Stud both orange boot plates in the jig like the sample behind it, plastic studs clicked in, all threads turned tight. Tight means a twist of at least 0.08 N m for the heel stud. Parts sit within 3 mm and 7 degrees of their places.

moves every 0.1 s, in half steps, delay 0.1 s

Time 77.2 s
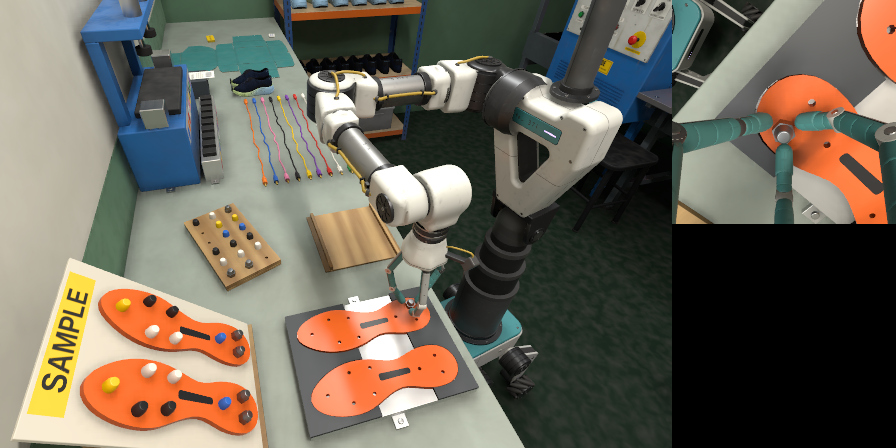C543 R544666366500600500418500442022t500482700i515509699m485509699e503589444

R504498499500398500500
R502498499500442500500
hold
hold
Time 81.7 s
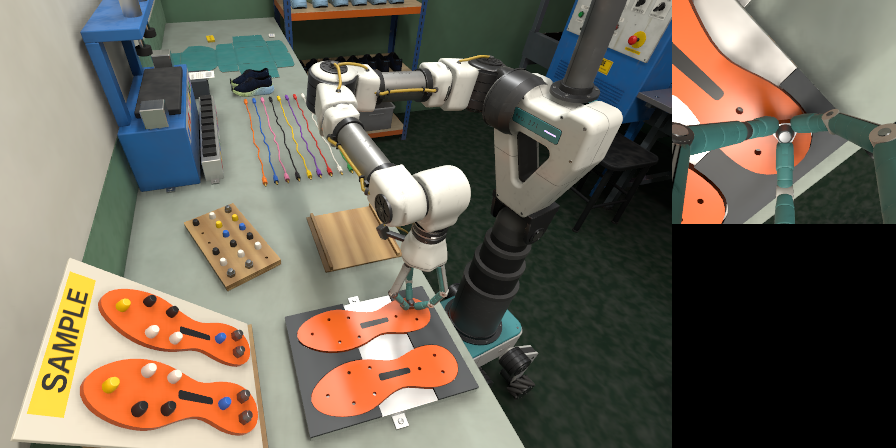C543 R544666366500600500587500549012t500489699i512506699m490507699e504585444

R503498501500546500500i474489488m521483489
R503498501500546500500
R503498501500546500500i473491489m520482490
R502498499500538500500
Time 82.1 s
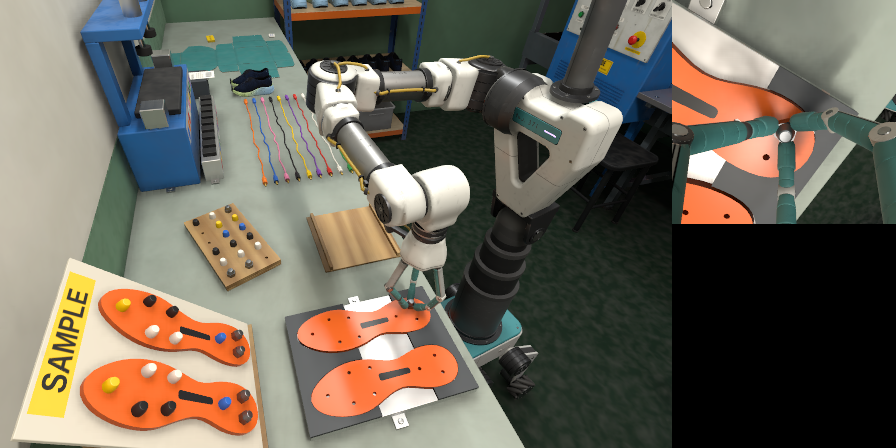C543 R544666366500600500597500523012t500488699i512505699m491508699e503584444

R502498499500528500500m518480489
R502498499500520500500
R503498501500518500500i471493488
R502498499500496500500m517479489
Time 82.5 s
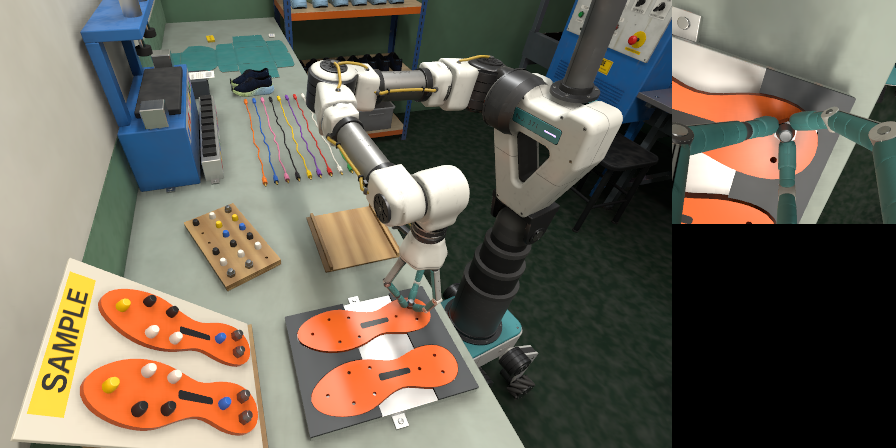C543 R544666366501600500600499504012t500488699i513504699m491508699e503584444

hold
hold
hold
Ri471493488m518478489
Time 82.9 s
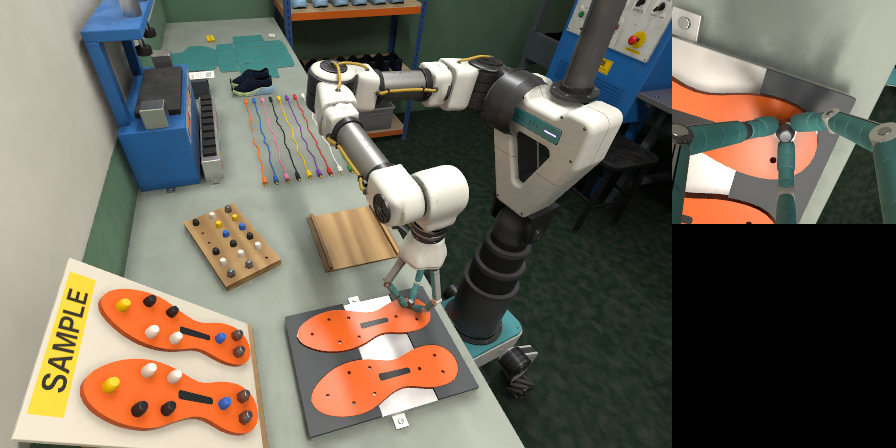C543 R544666366501600500600499506012t500489699i512505699m490508699e503584444

Rt500510497i484496495m510488495
Rt500501500i498500500m501499500
Rt500499500i501500500m499500500
Rt500499500i501501500m499500500
Rt500498499i501501499m498500499
Ri501502500m498501500
Rt500494500i504503500m495502500
Ri503503500
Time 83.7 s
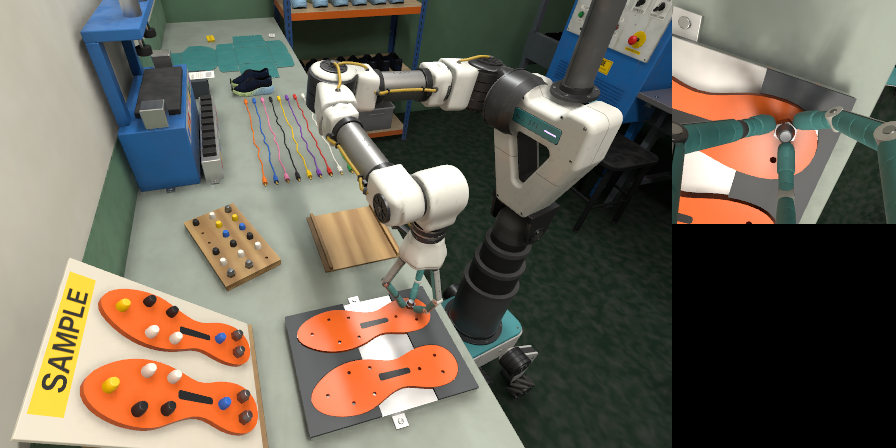C543 R544666366501600500600499506019t500485699i515507699m487510699e503584444

Rm497500500
Rm498499500
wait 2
R504496499
R504488499
R500476500500498500500
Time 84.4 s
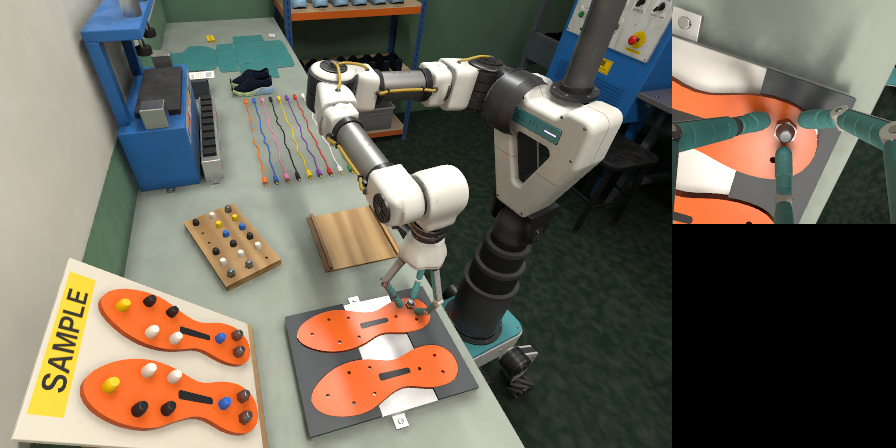C543 R544666366501600500600499506027t500480699i518510699m482510699e503584444

R494458502500492500500
R477450508500478500500
R449452517500452500500
R415462528500428500500
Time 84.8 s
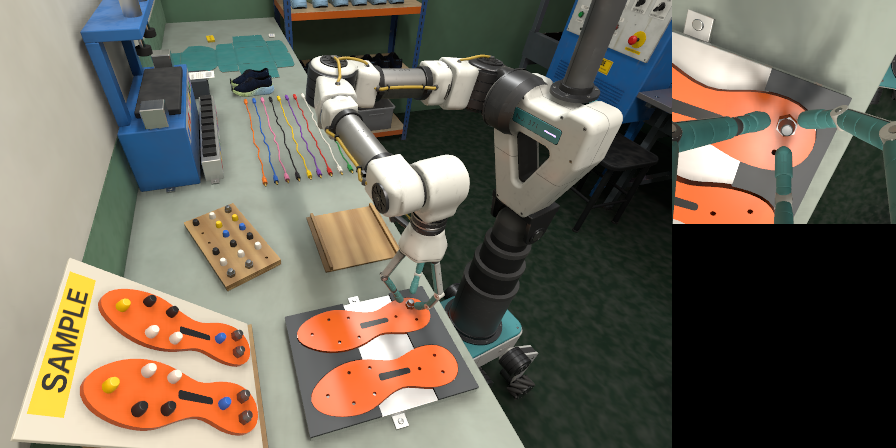C543 R543660366501600500599499511027t500480699i518510699m482510699e503582446

R384476539498414501500
R367486545498410501500
R357494549499410503500
R357496549499408503500
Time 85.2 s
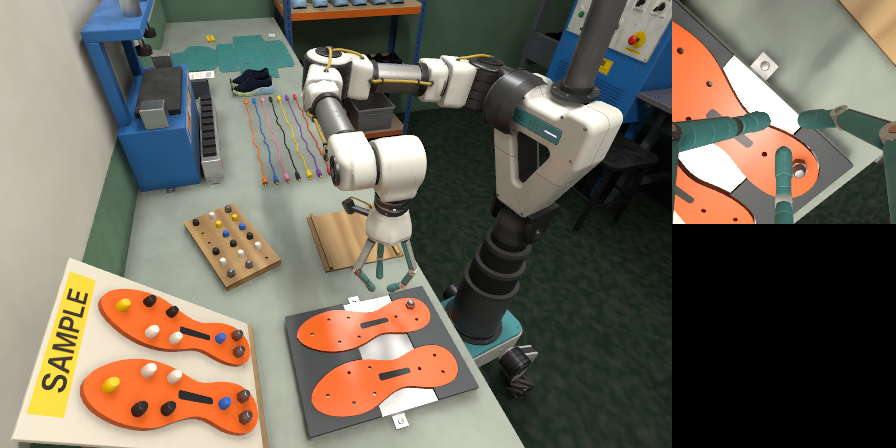C543 R525655372501600499584500554027t500480699i518510699m482510699e500582458

R356498548499408503500
R356498548501408502500
R356498548501408502500
R356498548499408503500
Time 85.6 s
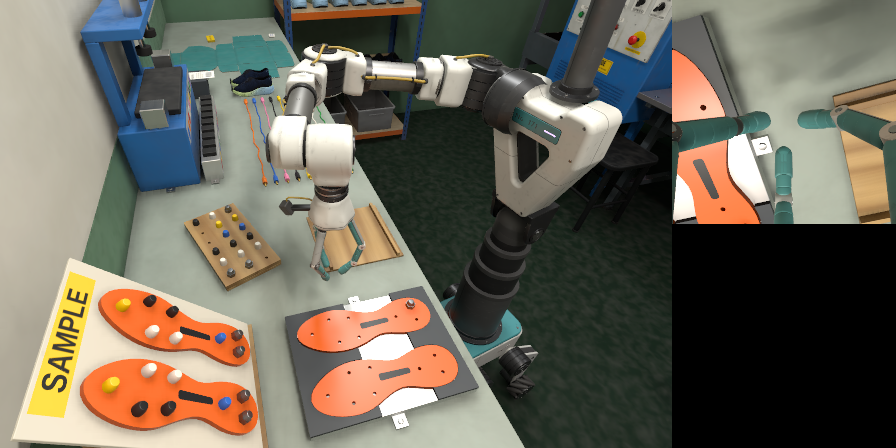C543 R500655380501600499544500590027t500480699i518510699m482510699e499584470

R357498549499406503500
R364500548499408503500
R375502543499408503500
R392506536499412503500
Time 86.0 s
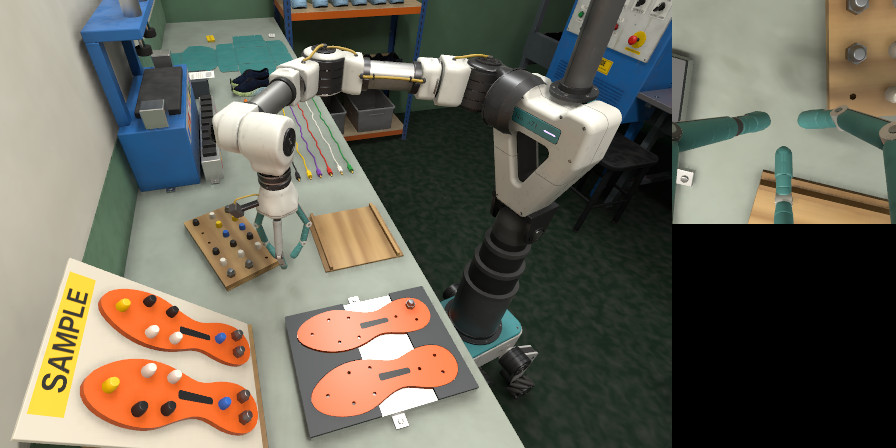C543 R474655389501600500491501600027t500480699i518510699m482510699e499586475

R412508530499422503500
R437514521499440503500
R466518511501464502500
R488518503
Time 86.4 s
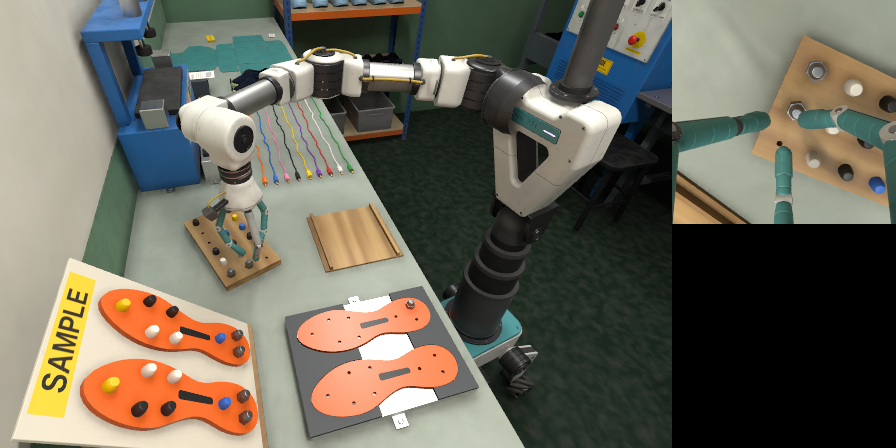C543 R457657395501600499447501585027t500480699i518510699m482510699e499588474

hold
hold
hold
hold
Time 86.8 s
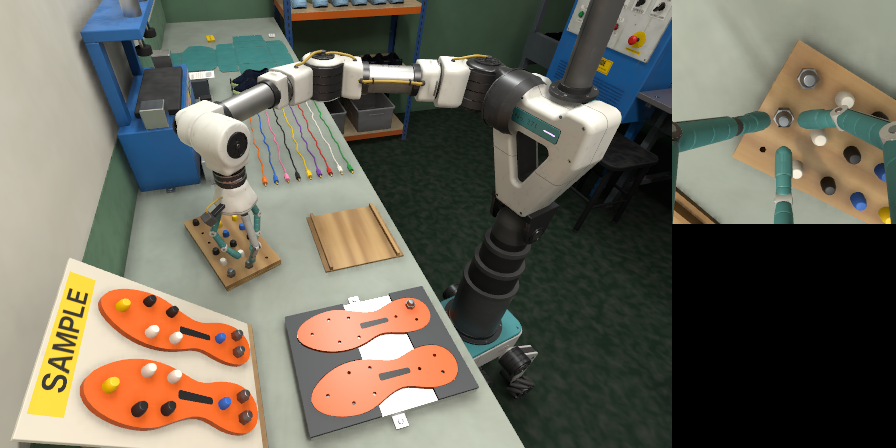C543 R455660395500600500441500581027t500480699i518510699m482510699e499589473

hold
hold
R503496498
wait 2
R503510498
R503522498500502500500
R503532498
R503530498
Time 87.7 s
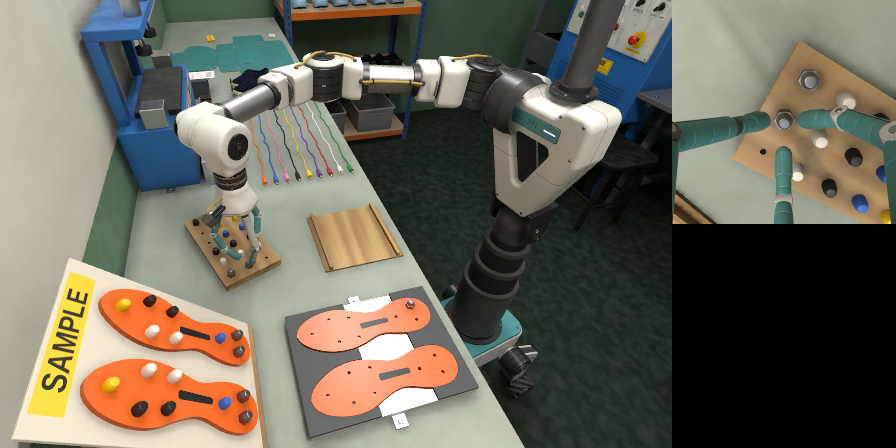C543 R455661395500600500441500581027t500480699i518510699m482510699e499590473

R503524498e501510502
R504518499e500506500
R503510501
hold
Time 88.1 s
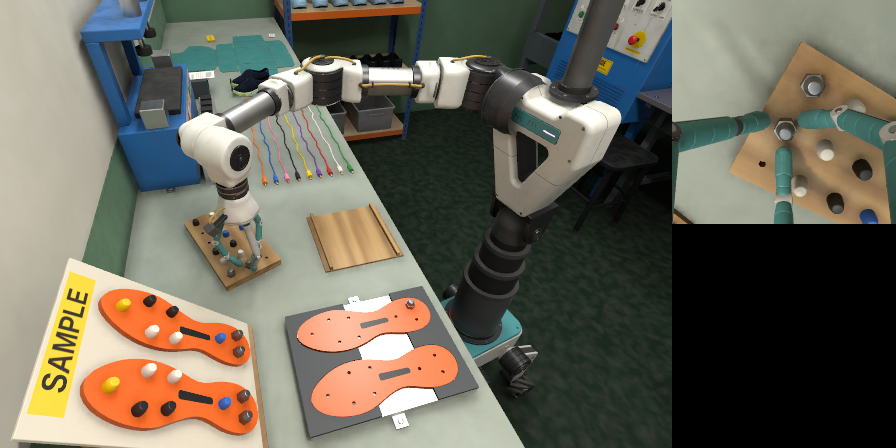C543 R455666395501600500442500581027t500480699i518510699m482510699e498591473

hold
hold
Rt500502500i498499500m502499500
Rt500504500i496498500m504498500
Rt500504500
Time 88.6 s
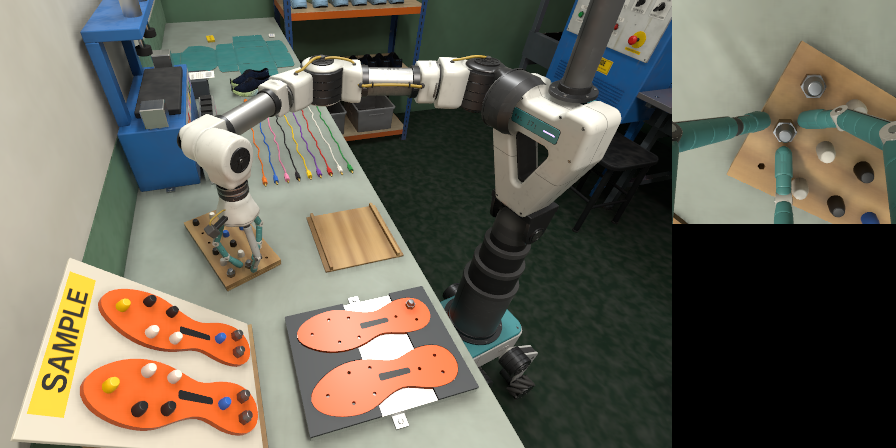C543 R455667395501600500442500581027t500481699i517510699m483510699e499591473

Rt500504500i496498500m504498500
Rt500504500i496498500m504498500
Rt500504500i496498500
Rt500501500i499500500m501500500
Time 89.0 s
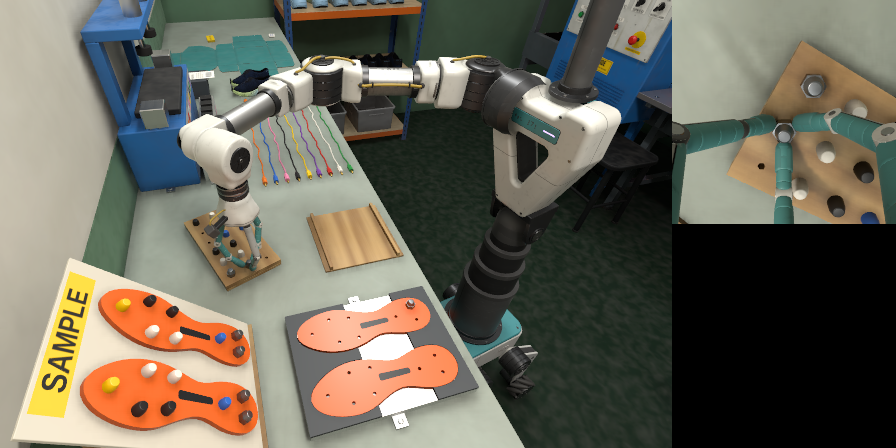C543 R455667395501600500442500581016t500486699i513507700m488507699e498591473

Rt500504499i494497498m506496498
Rt500508497i489494496m511494496
Rm510494496
hold
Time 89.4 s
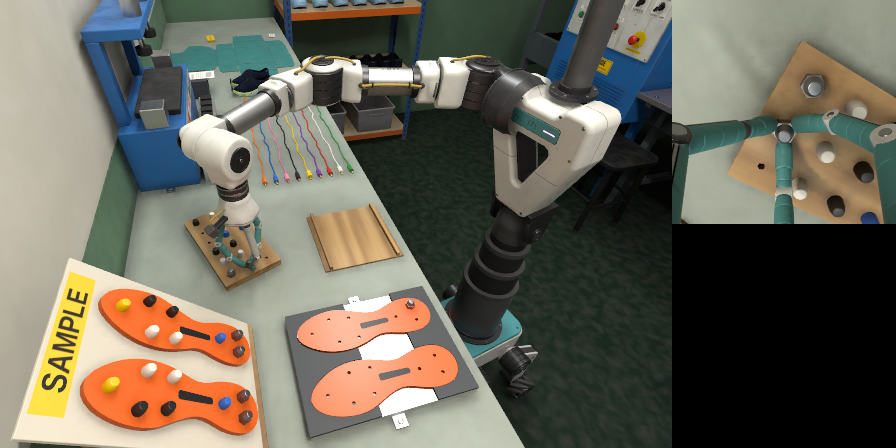C543 R455667395501600500442500581013t500488699i512507699m488507699e498591473

Rt500506498
R503496498
R503490498
R503482498
R506462498500498500500
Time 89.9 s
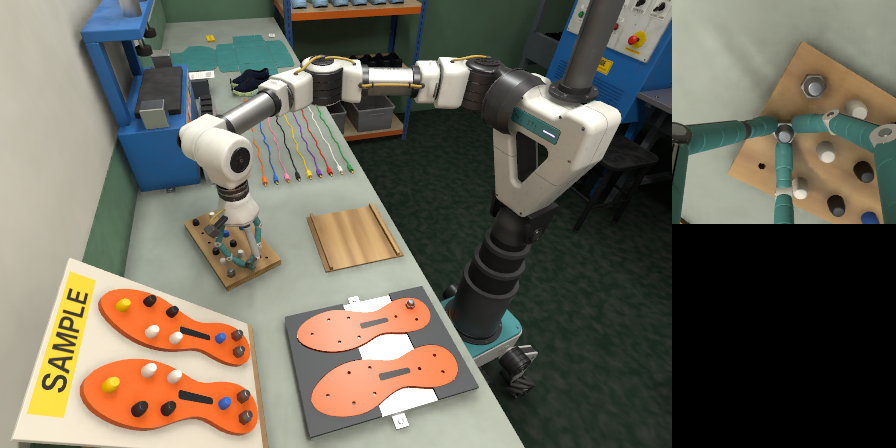C543 R455666395501600500442500581013t500488699i512507699m489507699e498591473

R512448497500492500500
R539442483498470501500
R572448471498446501500
R610464456500428500500
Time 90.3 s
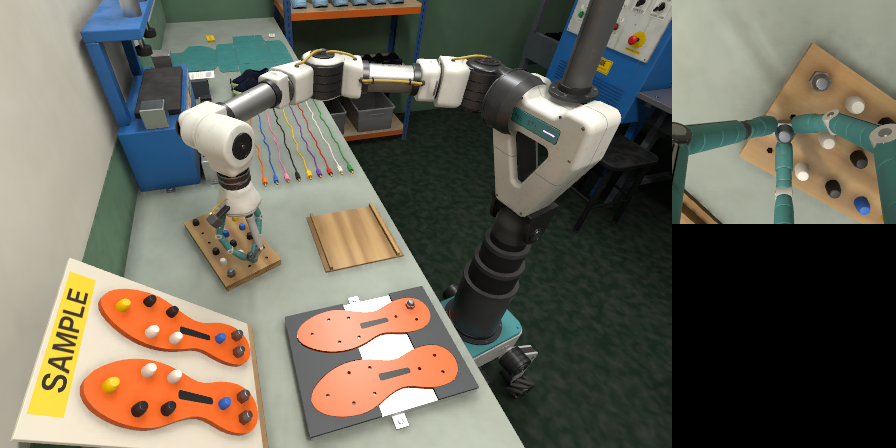C543 R459658393500600499434501575013t500488699i512507699m489507699e499588473

R634476445500420500500
R649488439502416499500
R654494436500416500500
R655498437500416500500
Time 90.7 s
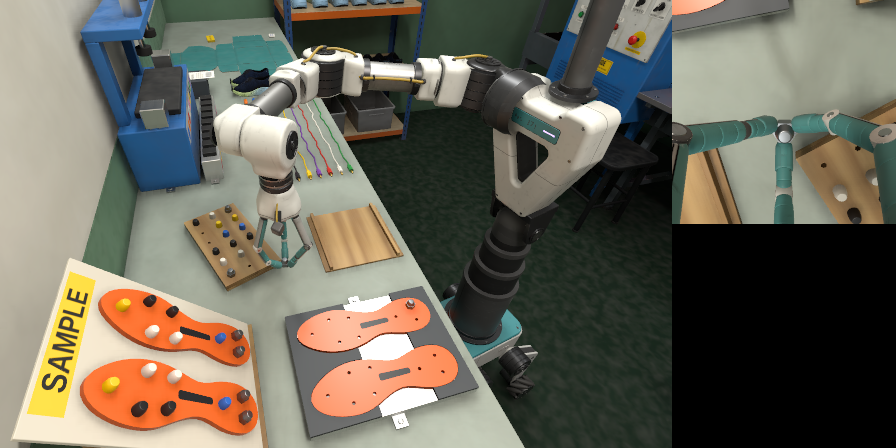C543 R481655384500600500407500537013t500488699i512507699m489507699e499586472

R654498436500416500500
R653498437501416497500e506500436
R653498437501416497500e509498427
R655498437501416497500e513498422
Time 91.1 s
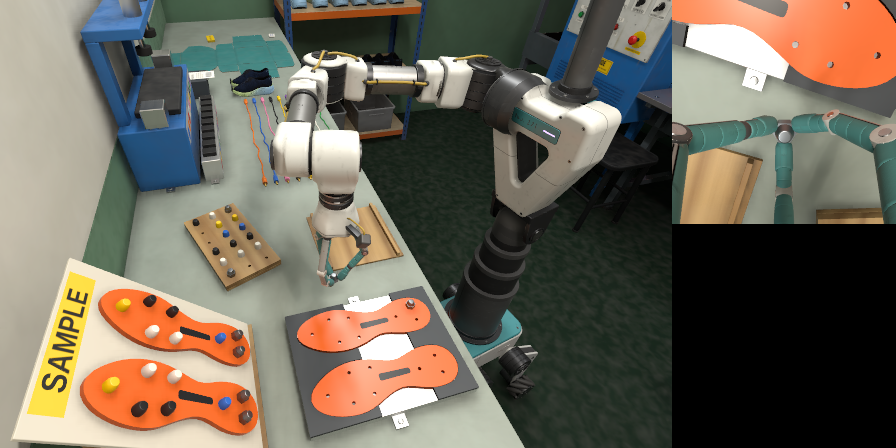C543 R507655373500600500401500487013t500488699i512507699m489507699e499586463

R652498440500416500500
R643500443500416500500
R627502449500418500500
R604506457499426498500
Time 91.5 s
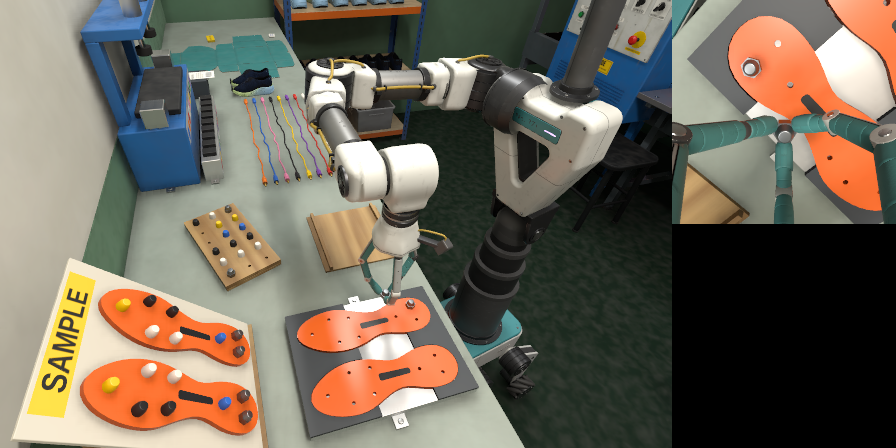C543 R533655363500600500420500440013t500488699i511507699m489507699e502585448

R583510466499438498500
R553516479499458498500
R529518490500478500500
R509514496
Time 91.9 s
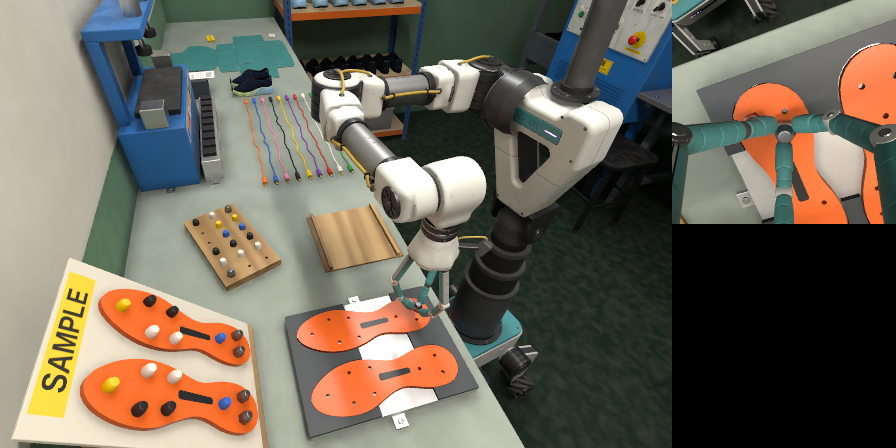C543 R546657357500600500445500416013t500488699i511507699m489507699e506586437

R504508499
Ri491493496m510495496
hold
hold
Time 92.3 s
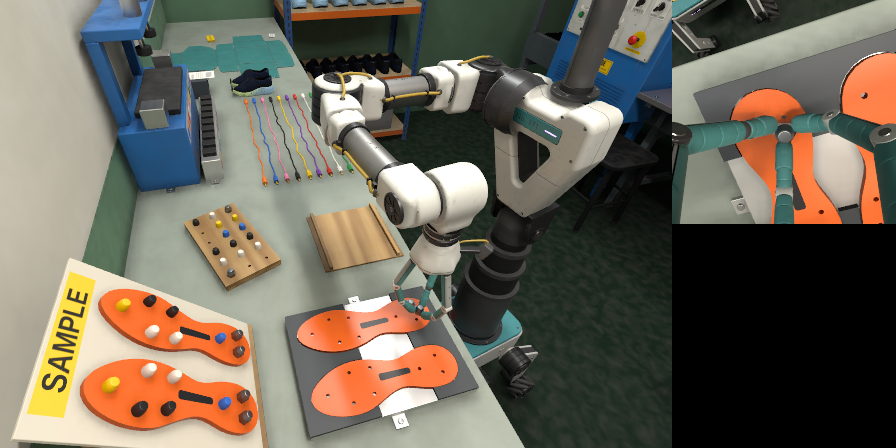C543 R547659357500600500447500416013t500487699i512506699m489507699e506588436

hold
Ri490495496m509495497
R502498499
hold
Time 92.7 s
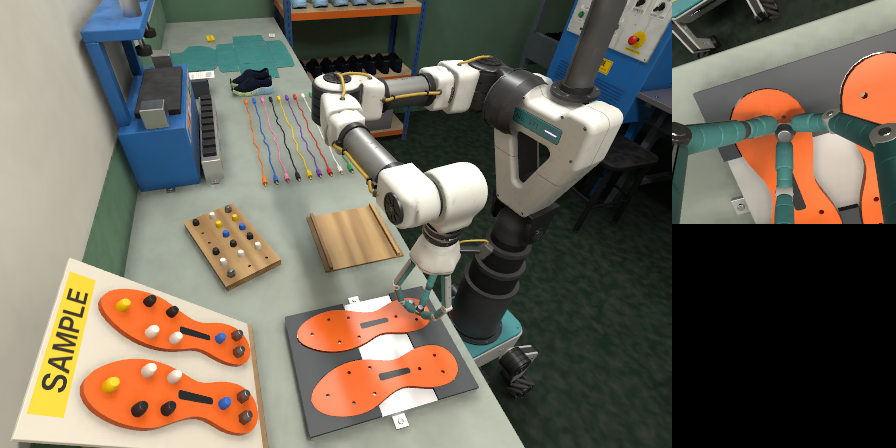C543 R547659357500600500446500416013t500487699i512506699m489507699e506588436

hold
R502500499
R502506499
R503510501
R503512501
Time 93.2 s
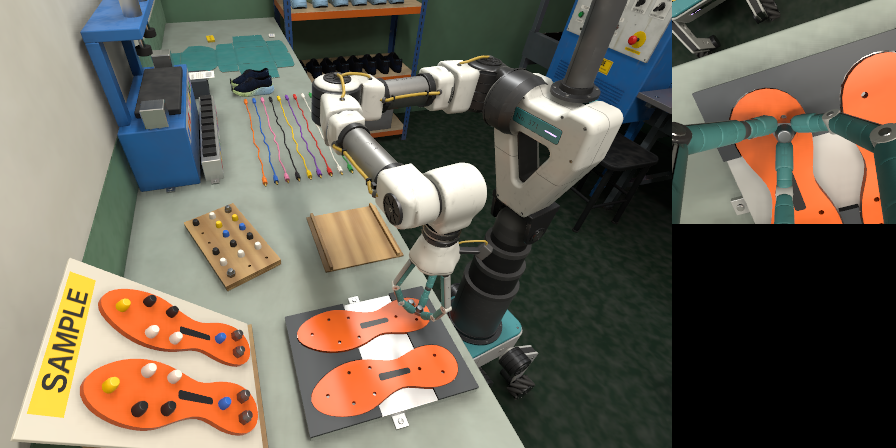C543 R546660357500600500446500416013t500487699i512506699m489507699e506588436

R503510501
R502510499i490495496m509494496
R502510499
R502512499
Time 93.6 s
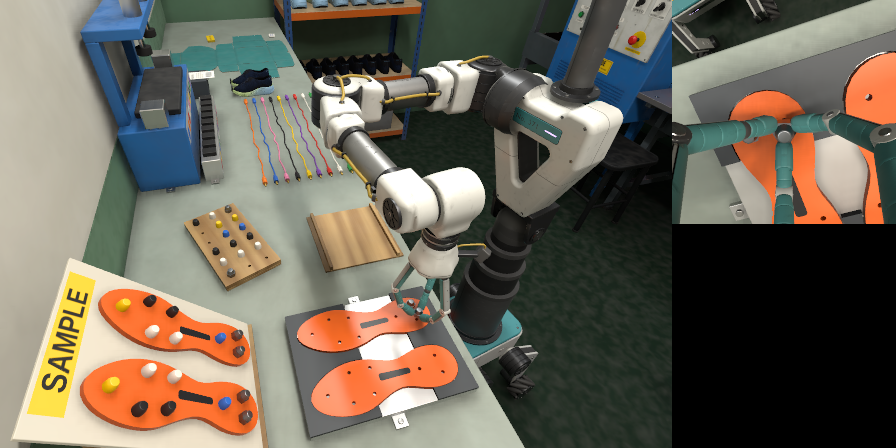C543 R546662358500600500446500416013t500487699i512506699m489506699e506589437

R503512501
R503512501
R503510501
R502510499
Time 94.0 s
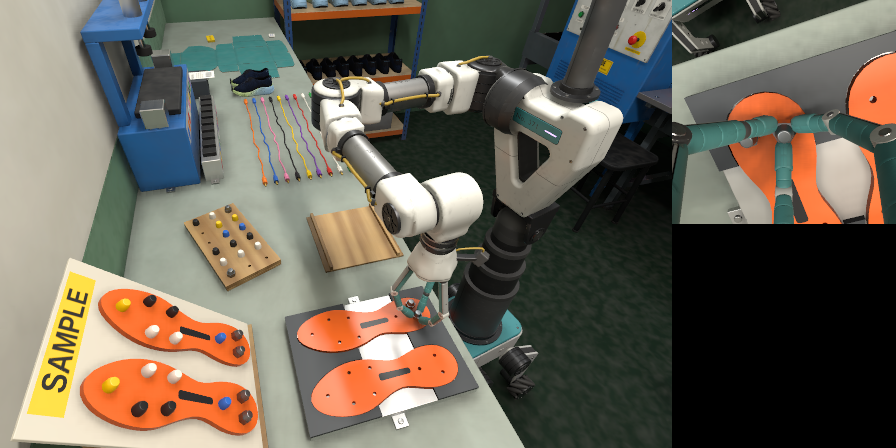C543 R546664358500600500446500416013t500487699i511506699m489506699e506590437

R503508498
hold
R502498499
hold
R502498499
hold
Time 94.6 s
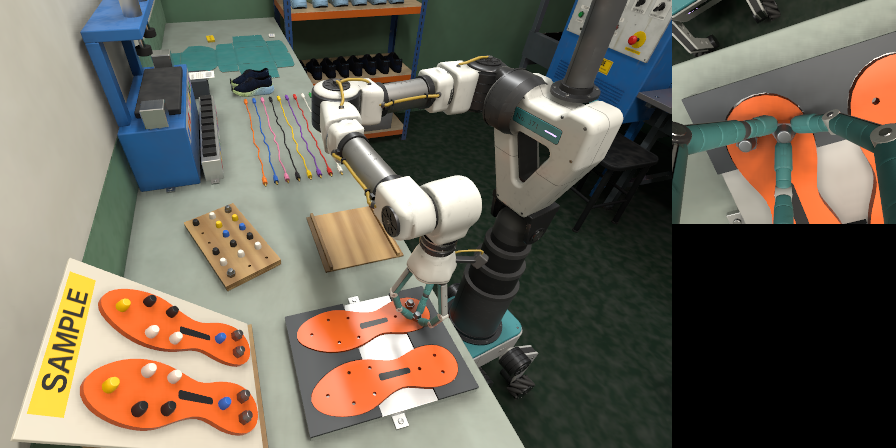C543 R546665358500600500446500416013t500487699i511506699m488506699e506591437

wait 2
R503500498500508500500
R503500498500546500500t500511496i486492494m514492495
R503500498500590500500t500512496i484491494m516491494
R504500499500624500500
R503500501500636500500i484491493
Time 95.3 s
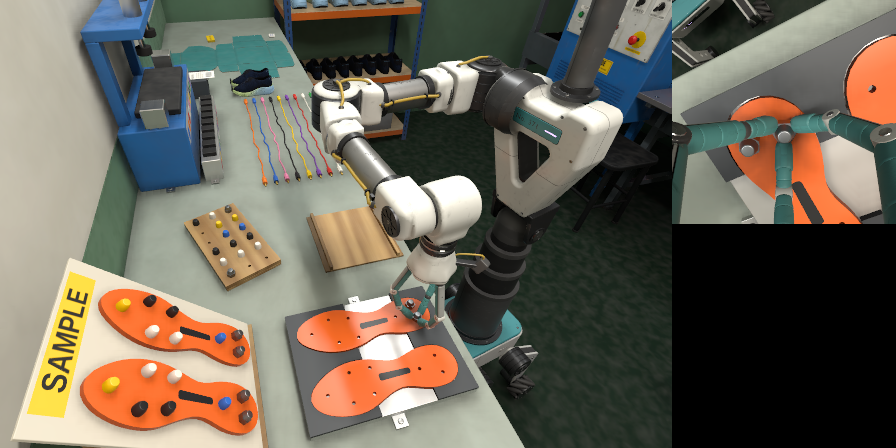C543 R546665357500600500429500430012t500488699i511506699m489506699e506591437

R503500501500640500500
R502500499500640500500i483491493
R503500498500640500500
R503500498500640500500
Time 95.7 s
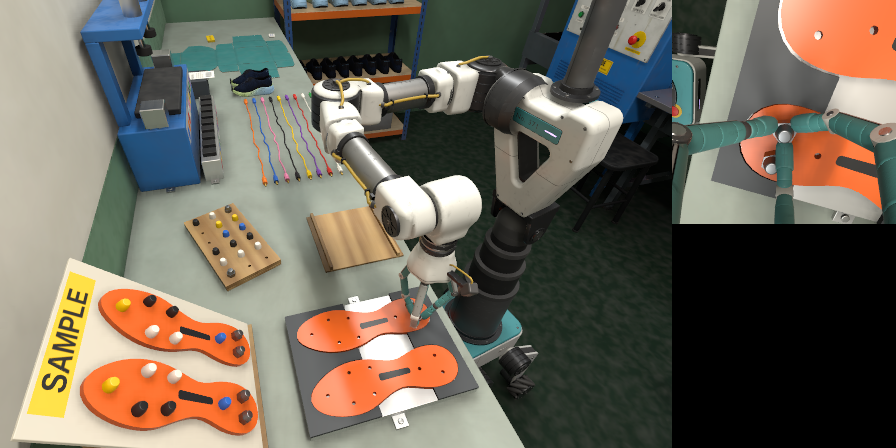C543 R546665357500600500400500504012t500488699i512506699m489507699e506591437

R502500499501640502500
R502500499501640502500
R502500499500640500500e500492500
R503500501500640500500
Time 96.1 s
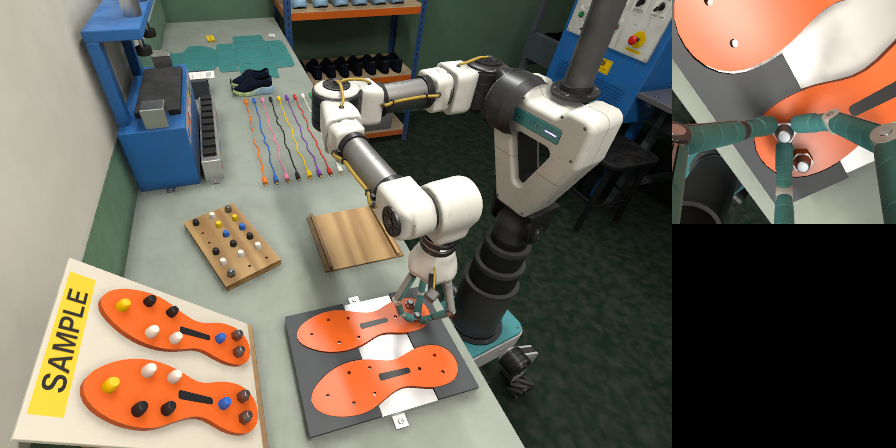C543 R546665357500600500436500577012t500488699i511506699m489507699e506591436

R503500501500640500500
R503500501500640500500
R502500499500640500500
R503500501500640500500
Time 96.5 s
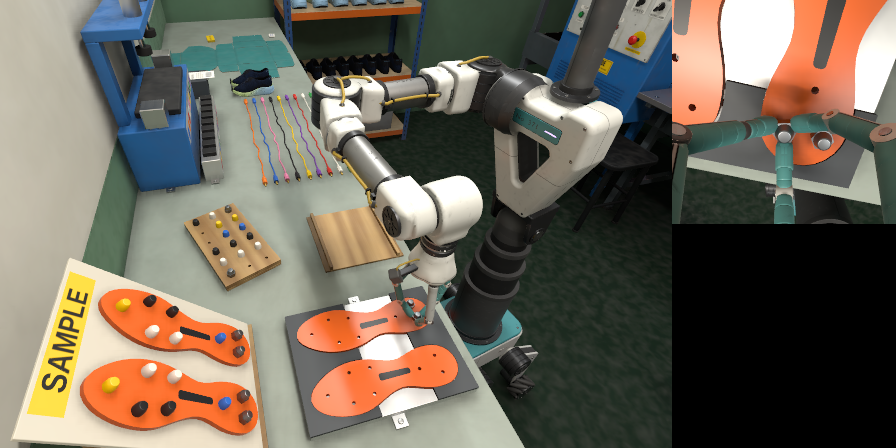C543 R546665357500600500514500599012t500488699i512506699m489507699e506589436

R502500499502640499500
R504500499502640499500
R503500498500640500500t500512496i483492493m514490494
R504500499501640502500
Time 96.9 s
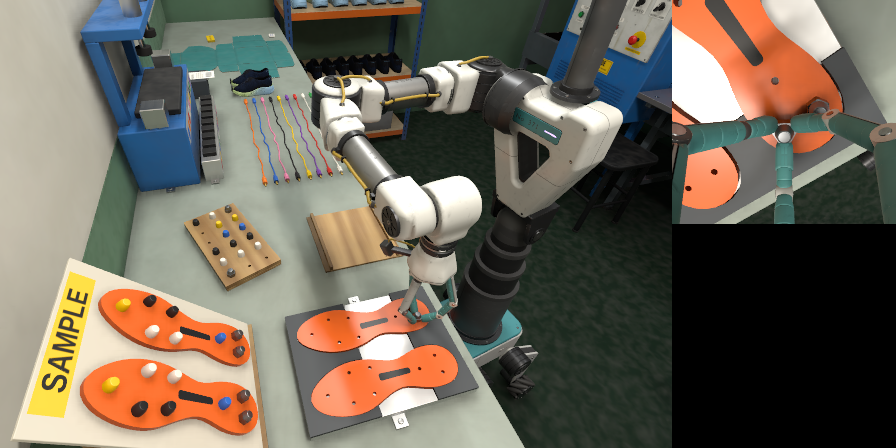C543 R546665357500600500583500556012t500488699i512506699m489506699e506589437

R502500499501640502500
R502500499500634500500
R502500499500594500500
R502500499500550500500
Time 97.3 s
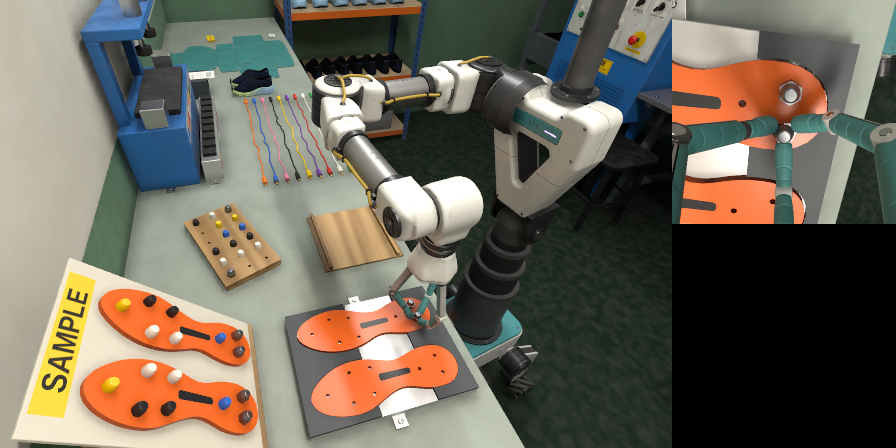C543 R546665357500600500597500477012t500488699i511506699m489506699e506588436

hold
R503500498
hold
Rt500509497i487494495m511492495
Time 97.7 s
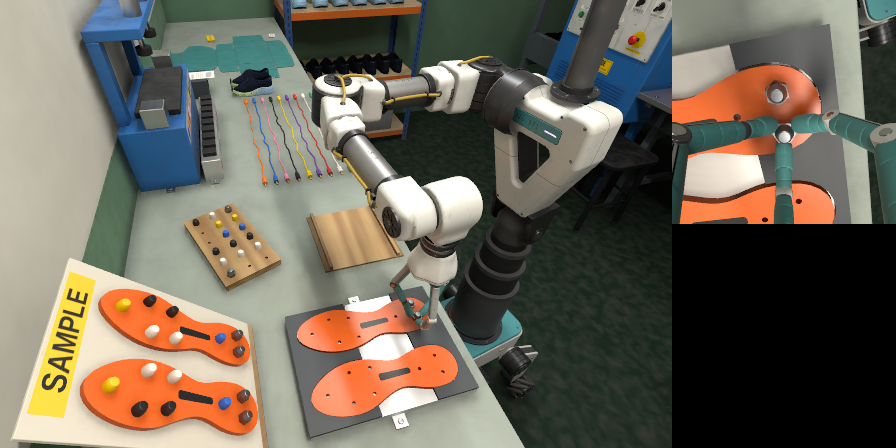C543 R546665358500600500590500456012t500488699i511506699m489506699e506588436

Rt500503499i496498499m504497499
Rt500499500i501500500m499500500
Rt500499500i501501500m499501500
Rt500499500i501501500m499501500
Rt500498500i501501500m499501500
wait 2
Rt500499500i501501500m499501500
Rt500499500m498501500
R502498499500498500500t500499500i501501500
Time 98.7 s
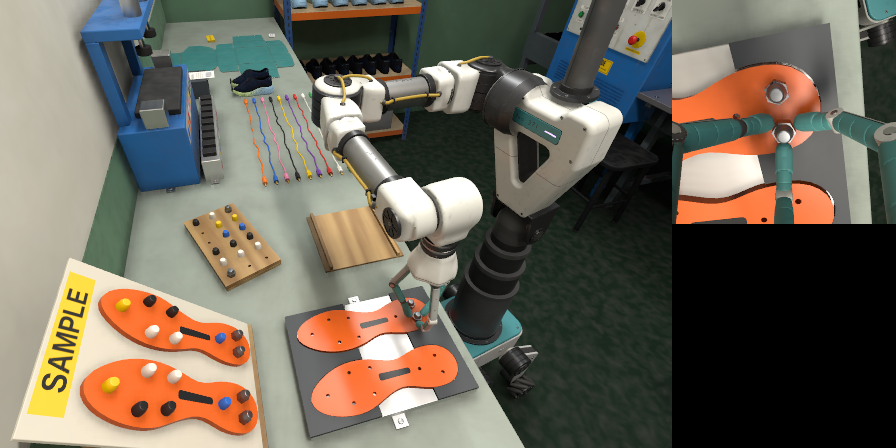C543 R546666357500600500590500457020t500483699i514508699m486508699e506589436

R502492499500484500500
R502486499500464500500
R503484501500426500500
R503490501500392500500
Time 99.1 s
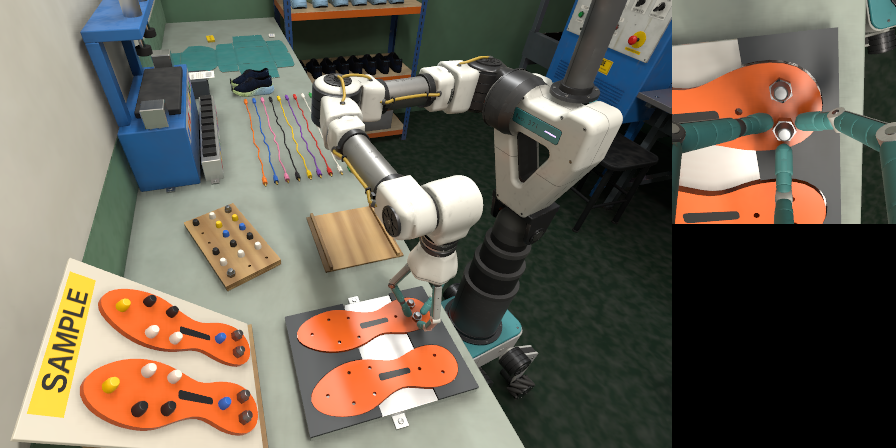C543 R546664357500600500595500469022t500483699i515509699m485509699e506588436

R503496501500368500500
R502500499500358500500
R502500499500356500500
R502498499500356500500e499500503
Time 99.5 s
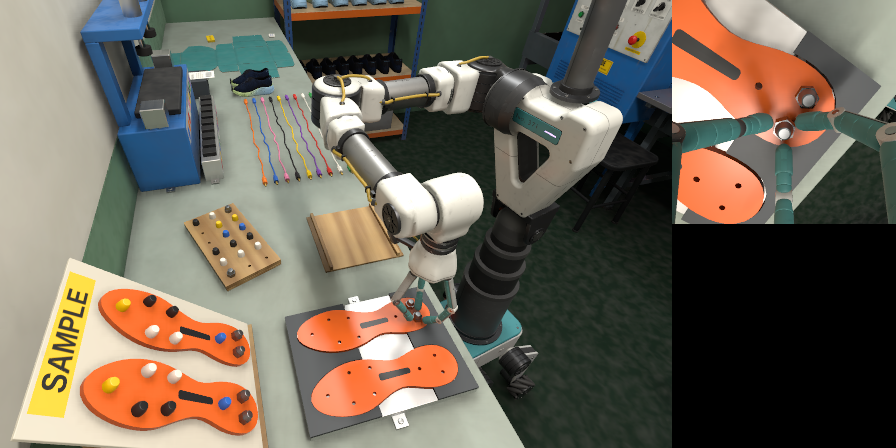C543 R546664357500600500590500543022t500483699i515509699m485509699e506589436

R504498499498356501500
R504498499498356501500
R504498499498356501500
R502498499500356500500
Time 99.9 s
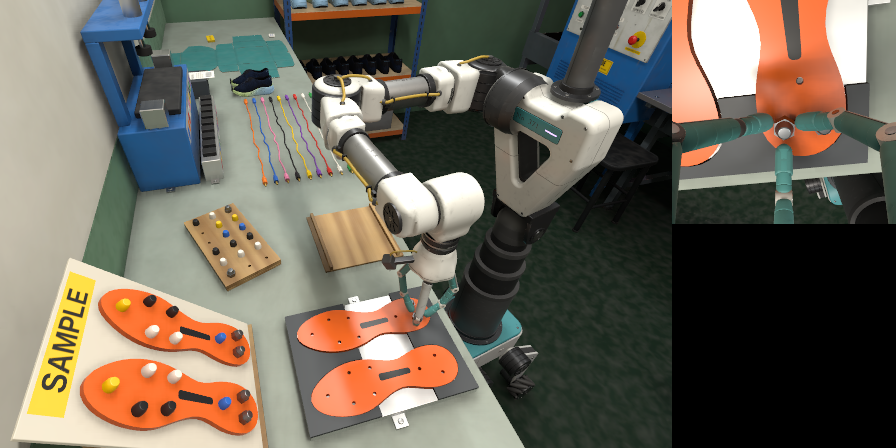C543 R547664357500600500526500597022t500483699i515509699m485509699e506589436

R502498499500354500500
R502498499500354500500
R502498499500356500500
R503498501500356500500
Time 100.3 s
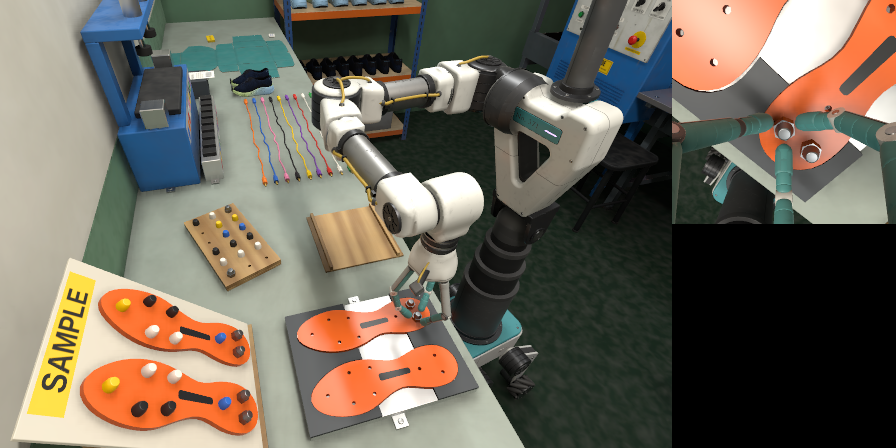C543 R546664357500600500443500582022t500483699i515509699m485509699e506590437

R503500501500356500500
R503500501500356500500
R502500499500356500500
R502498499500360500500
